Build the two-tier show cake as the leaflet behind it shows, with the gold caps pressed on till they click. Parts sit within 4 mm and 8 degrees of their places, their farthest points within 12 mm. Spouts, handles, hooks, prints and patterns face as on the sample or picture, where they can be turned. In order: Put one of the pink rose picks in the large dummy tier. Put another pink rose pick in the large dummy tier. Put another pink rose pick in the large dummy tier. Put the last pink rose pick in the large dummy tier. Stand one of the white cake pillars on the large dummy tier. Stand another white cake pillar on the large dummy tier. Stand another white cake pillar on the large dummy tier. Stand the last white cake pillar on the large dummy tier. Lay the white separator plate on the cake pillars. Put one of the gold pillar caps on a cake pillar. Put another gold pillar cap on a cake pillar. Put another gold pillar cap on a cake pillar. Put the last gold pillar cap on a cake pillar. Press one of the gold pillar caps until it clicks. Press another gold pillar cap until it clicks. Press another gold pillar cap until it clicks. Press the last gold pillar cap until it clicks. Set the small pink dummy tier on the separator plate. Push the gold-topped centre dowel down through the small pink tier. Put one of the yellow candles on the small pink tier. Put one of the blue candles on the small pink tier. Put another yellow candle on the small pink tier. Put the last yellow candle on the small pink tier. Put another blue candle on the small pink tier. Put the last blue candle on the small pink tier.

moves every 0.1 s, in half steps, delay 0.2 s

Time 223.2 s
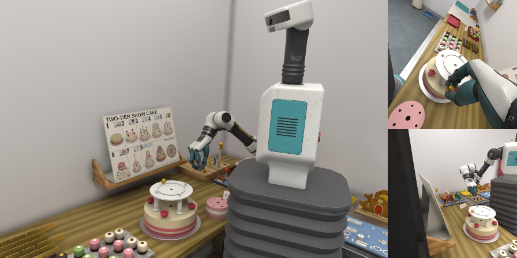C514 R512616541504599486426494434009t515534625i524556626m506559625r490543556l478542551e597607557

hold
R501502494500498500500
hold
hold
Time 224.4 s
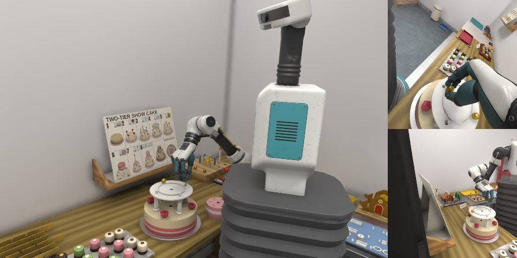C514 R494616510505599487441492420009t515534625i524556626m506560625r490543556l478542551e573614533

R509506515
R503504505
R495500489
hold
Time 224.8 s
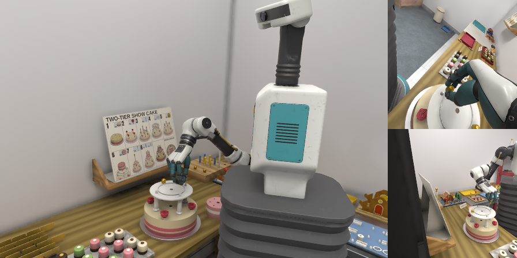C514 R494617510505599486443491418009t515534625i524556626m506559625r490543556l478542551e570612532

R495500480
hold
hold
hold
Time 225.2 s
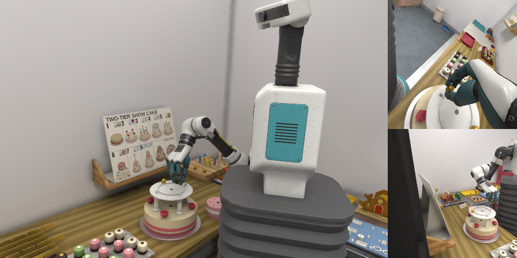C514 R493616508505599487443492418009t515534625i524556626m506559625r490543556l478542551e569613531

hold
hold
R498518489500500500500
R499534491497500499500
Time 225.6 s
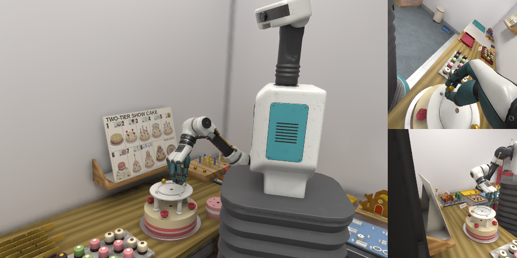C514 R493617509505599486443492419009t515534625i524556626m506559625r490543556l478542551e570613531

R499548491494500499500
R500546493
R500538493
R500530493
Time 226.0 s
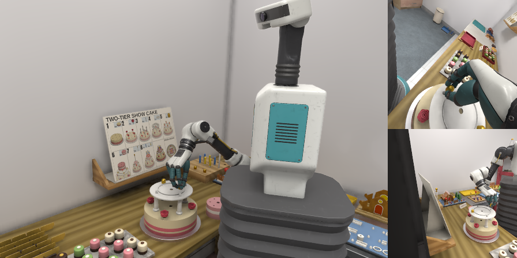C514 R493623508506598484442490419009t515534625i524556626m506559625r490543556l478542551e573614528

R499524494
R499522494
R500516493
hold
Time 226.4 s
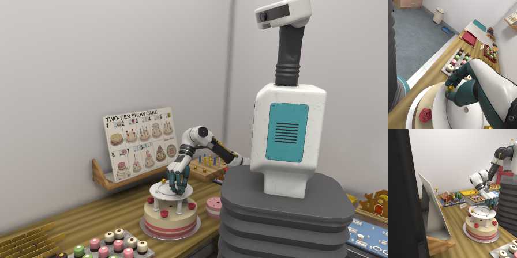C514 R493628508506598484442490419009t515534625i524556626m506560625r490543556l478542551e574615526

R500504493
hold
hold
R501502494t501505499i499496499m500498500
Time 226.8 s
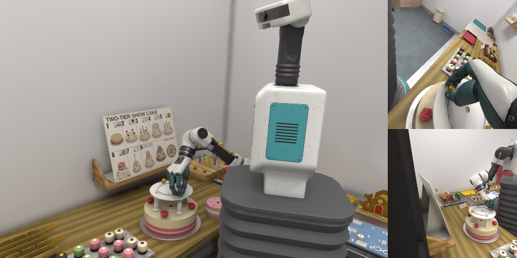C514 R493629508506598484442490419009t515534625i524556626m506560625r490543556l478542551e574616525

Rt500501500i500500501m500500501
R500500493t500498500i500502500m500502500
R500500493t500496500i500504499m500504499
Rt500492499i500514499m500508499r500499502l500499501
